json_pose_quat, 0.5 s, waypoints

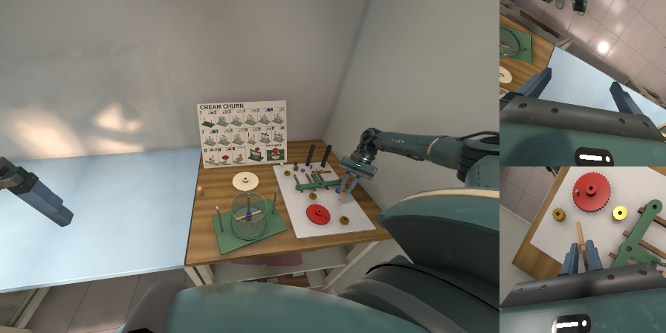R 340 -543 922, -21 44 -87, 90 43 0, 17. L 338 214 1201, 0 0 -100, 0 100 0, 110. Base. Camera 106 -35 1411, 69 -31 -66, -42 -91 0
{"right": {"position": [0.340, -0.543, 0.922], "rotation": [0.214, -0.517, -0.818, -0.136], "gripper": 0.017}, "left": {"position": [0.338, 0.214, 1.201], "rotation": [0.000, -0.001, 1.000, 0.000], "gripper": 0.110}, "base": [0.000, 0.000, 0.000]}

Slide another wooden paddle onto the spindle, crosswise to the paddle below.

{"right": {"position": [0.377, -0.378, 1.007], "rotation": [0.242, -0.306, -0.917, -0.079], "gripper": 0.000}}
